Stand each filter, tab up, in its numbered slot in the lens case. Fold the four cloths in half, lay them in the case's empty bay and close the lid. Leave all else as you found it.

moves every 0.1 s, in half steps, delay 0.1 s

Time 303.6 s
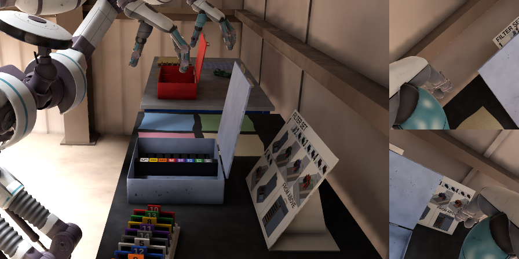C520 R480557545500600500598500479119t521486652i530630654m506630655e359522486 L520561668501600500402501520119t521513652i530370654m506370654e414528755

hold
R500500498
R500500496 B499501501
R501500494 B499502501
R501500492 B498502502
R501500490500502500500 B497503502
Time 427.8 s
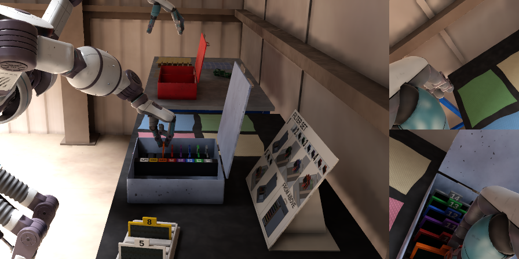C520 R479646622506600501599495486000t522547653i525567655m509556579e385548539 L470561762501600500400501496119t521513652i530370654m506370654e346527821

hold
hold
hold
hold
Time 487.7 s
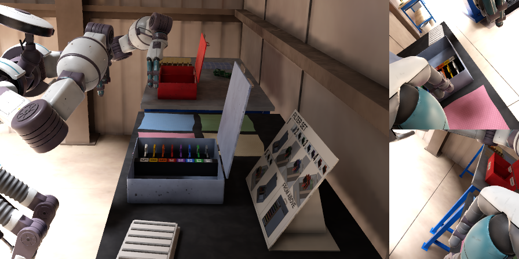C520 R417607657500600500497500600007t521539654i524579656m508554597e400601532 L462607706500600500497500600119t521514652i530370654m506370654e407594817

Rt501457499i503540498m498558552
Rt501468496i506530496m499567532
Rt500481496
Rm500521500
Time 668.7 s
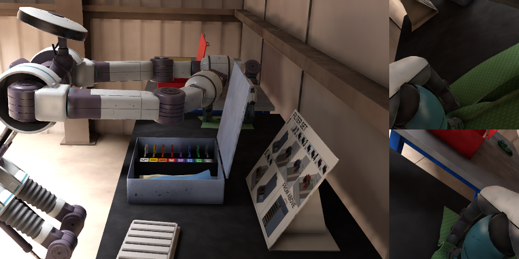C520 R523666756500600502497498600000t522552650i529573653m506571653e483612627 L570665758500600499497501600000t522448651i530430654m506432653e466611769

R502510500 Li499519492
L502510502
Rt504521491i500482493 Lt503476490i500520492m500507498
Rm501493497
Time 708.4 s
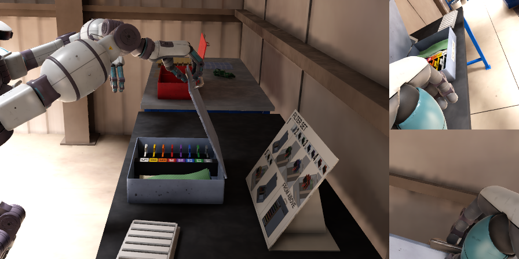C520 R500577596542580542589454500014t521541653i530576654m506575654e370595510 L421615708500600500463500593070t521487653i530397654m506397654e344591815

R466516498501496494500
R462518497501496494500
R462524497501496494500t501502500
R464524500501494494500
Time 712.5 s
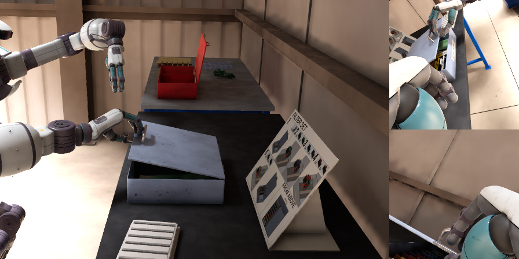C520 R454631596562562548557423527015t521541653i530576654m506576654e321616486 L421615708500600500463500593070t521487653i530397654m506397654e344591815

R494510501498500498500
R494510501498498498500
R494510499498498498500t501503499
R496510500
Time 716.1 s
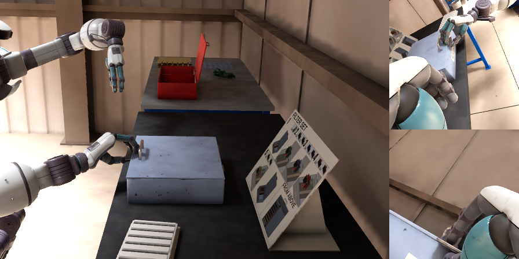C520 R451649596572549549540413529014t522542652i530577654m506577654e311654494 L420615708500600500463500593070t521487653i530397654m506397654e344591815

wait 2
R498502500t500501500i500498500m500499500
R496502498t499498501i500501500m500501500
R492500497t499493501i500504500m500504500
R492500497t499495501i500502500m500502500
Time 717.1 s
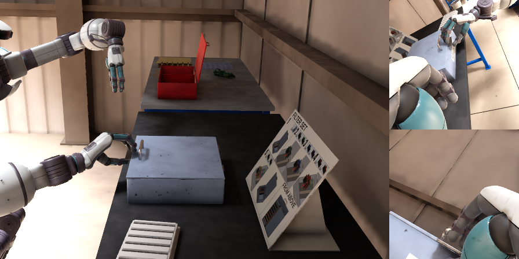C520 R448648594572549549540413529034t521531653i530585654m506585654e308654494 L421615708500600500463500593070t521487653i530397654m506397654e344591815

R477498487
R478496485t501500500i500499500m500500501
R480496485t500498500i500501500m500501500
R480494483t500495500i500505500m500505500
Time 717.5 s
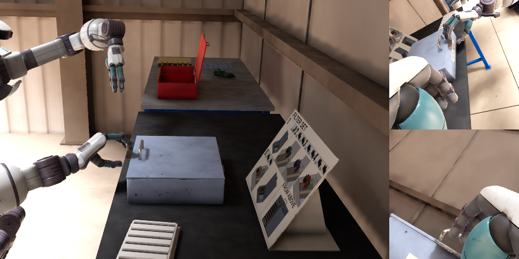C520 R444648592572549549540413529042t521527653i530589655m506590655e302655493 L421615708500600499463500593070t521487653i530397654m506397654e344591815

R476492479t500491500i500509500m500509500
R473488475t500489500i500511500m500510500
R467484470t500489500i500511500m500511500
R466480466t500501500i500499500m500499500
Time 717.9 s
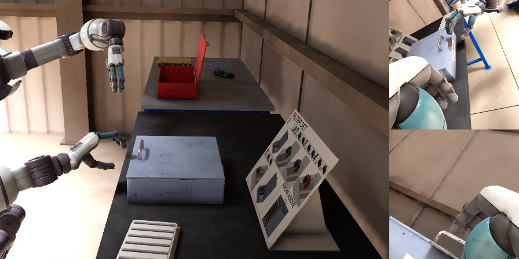C520 R439646587572549549540413529063t521517653i530600655m506600655e296655493 L421615708500600499463500593070t521487653i530397654m506397654e344591815

R466480464t500501500i500499500m500499500
R468478464t500498500i500502500m500502500e451512508
R473472460t500492500i500508500m500508500e455510509
R477464455t500489500i500510500m500510500e461498503
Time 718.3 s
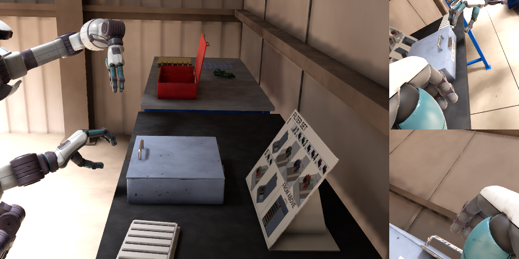C520 R431640578572549548540413529071t521513653i530604655m506604655e283656495 L421615708500600499463500593070t521487653i530397654m506397654e344591815

R480460453t500489500i500510500m500510500e466490500
R482460451t500489500i500510500m500511500e468492500
R482460451i500507500m500507500e471496503
R481462453e473496503
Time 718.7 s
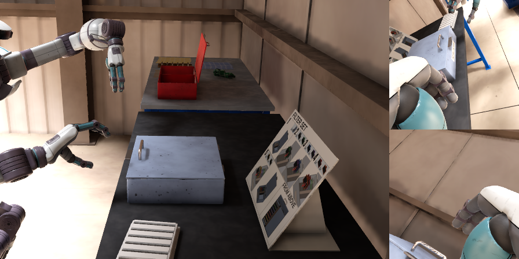C520 R426632568572549549540413529098t521499653i530617655m505617655e276655495 L421615708500600499463500593070t521487653i530397654m506397654e344591815

R483466460e477498503
R486470466e481500504
R489478474e488500503
R492484483e492498501
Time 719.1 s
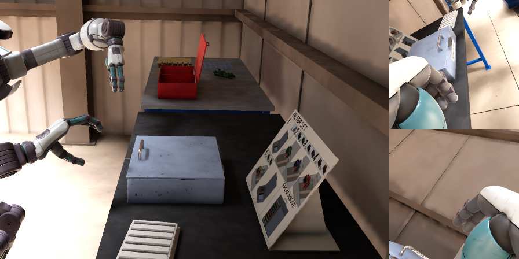C520 R423625561572549549540413529100t521498653i530618655m505618655e272654496 L421615708500600499463500593070t521487653i530397654m506397654e344591815

Re496502502
Re498498500
R500500500
hold
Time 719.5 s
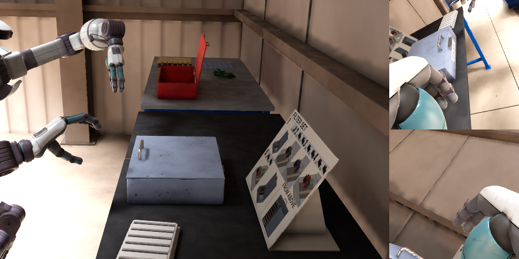C520 R422624560572549549540413529100t521498653i530618655m505618655e271654496 L421615708500600500463500593070t521487653i530397654m506397654e344590815

hold
hold
hold
hold
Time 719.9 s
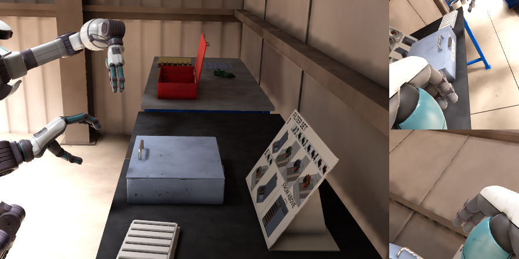C520 R422624560572549549540413529100t521498653i530618655m505618655e271654496 L421615708500600500463500593070t521487653i530397654m506397654e344590815

hold
hold
hold
hold
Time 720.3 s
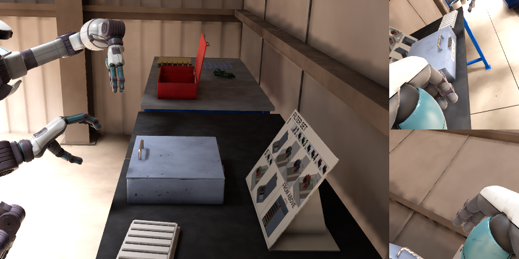C520 R422624560572549549540413529100t521498653i530618655m505618655e271654496 L421615708500600500463500593070t521487653i530397654m506397654e344590815

done
